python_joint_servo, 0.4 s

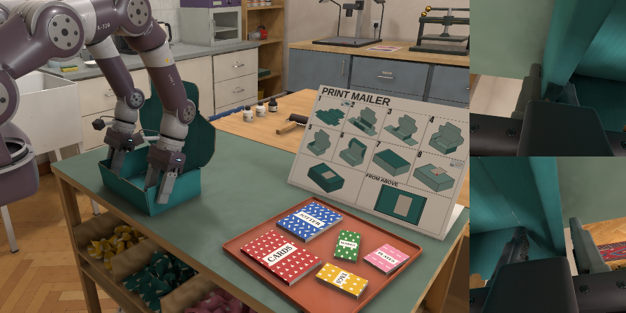R joints -10 62 8 88 6 47 5, 398 -115 48, -42 1 -91, -2 -100 0, 52. L joints -10 61 12 84 6 47 4, 400 114 38, -42 0 -91, -1 -100 1, 19. Torso joints 768. Base. Camera -44 -846 524, 64 65 -41, 70 -71 -2
right.servo_j([-0.166, 1.077, 0.142, 1.532, 0.106, 0.821, 0.094])
right.gripper.move(0.052)
left.servo_j([-0.170, 1.072, 0.215, 1.462, 0.101, 0.819, 0.068])
left.gripper.move(0.019)
torso.move(0.768)
base.move(0.000, 0.000, 0.000)

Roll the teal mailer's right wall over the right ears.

right.servo_j([-0.158, 1.132, 0.151, 1.490, 0.097, 0.793, 0.093])
right.gripper.move(0.033)
left.servo_j([-0.182, 1.113, 0.214, 1.427, 0.102, 0.815, 0.071])
left.gripper.move(0.033)
